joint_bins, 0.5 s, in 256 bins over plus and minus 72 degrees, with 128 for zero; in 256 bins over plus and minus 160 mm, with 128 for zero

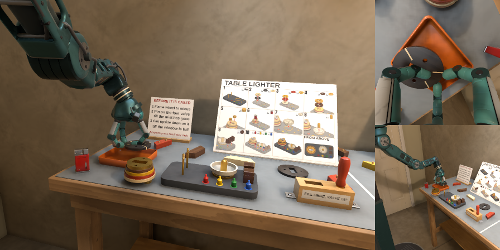R joints 1 41 49 -37 -91 -88, 590 -67 44, 0 6 -100, 5 100 6, 25, tips 0 -23 135, 17 10 136, -17 10 136. Torso joints 774. Base. Camera -139 -226 300, 97 -5 -24, -4 -100 4

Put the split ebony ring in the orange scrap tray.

127 134 102 127 144 141 18 128 128 128 128 128 128 128 127 128 128 128 128 128
